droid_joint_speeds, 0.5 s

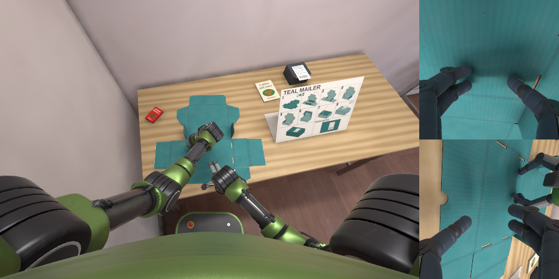R joints -42 -19 104 -1 -83 22, 356 -23 859, 63 23 -74, 70 25 67, 48, tips 0 -32 146, 12 33 147, -12 33 147. L joints -31 17 57 -36 -89 -48, 512 51 801, 18 -2 -98, -3 100 -3, 47, tips 0 33 146, 12 -32 147, -12 -31 147. Torso joints 763. Base. Head 0 64. Camera 89 -2 1747, 44 0 -90, 0 -100 0

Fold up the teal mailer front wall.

[0.46, 0.25, 0.00, -0.16, -0.41, -1.09, 0.68, 0.000, 0.010, 0.000, 0.000, -0.009, 0.000, 0.000, -0.009, 0.000, 0.05, -0.14, 0.58, 0.02, -0.31, -0.30, 0.77, 0.000, -0.035, -0.004, 0.000, 0.021, -0.001, 0.000, 0.013, 0.000, 0.001, 0.000, 0.000, 0.000, 0.00, 0.00]
